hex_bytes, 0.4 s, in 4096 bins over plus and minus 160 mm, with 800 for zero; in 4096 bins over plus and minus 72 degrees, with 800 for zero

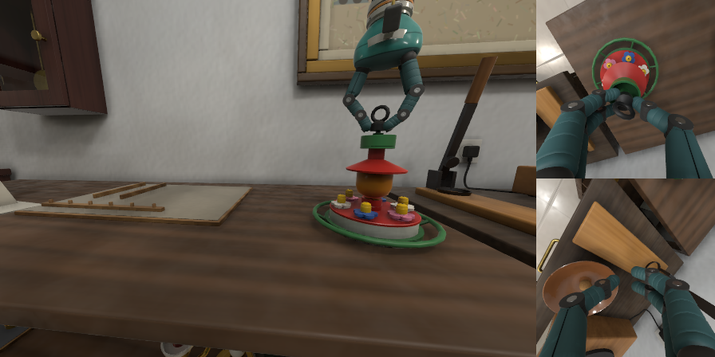R 520 -16 294, -13 92 38, -53 -39 75, 15, tips 0 -17 145, 12 16 147, -12 16 147. L 186 -42 314, 0 100 0, -86 0 51, 15, tips 0 17 144, 12 -15 146, -12 -15 146. Base. Head 31 10. Camera 144, 0 17 99, 100 0 0

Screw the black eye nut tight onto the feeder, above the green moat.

800800800800800800E0F8008008008008008008008008007E67FA8298027FACBAFFF80082381A8007DB80E8007E980E800800800800800
